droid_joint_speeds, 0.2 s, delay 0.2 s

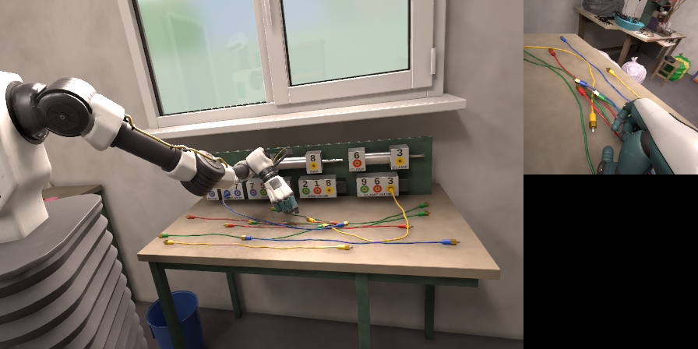R joints 20 44 50 10 -105 159, 253 -689 34, -1 -34 -94, -100 1 1, 14, tips 17 27 107, 17 67 108, 6 44 74, -10 41 66, -21 40 59. Torso joints 335. Base. Camera -676 -436 478, 94 -16 -29, -21 -97 -14

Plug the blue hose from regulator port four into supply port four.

[-0.03, 0.02, 0.02, 0.04, 0.01, 0.00, 0.86, 0.000, 0.000, 0.000, 0.000, 0.000, 0.000, 0.000, 0.000, 0.000, 0.000, 0.000, 0.000, 0.000, 0.000, 0.000, 0.000, 0.039, 0.024, -0.06]
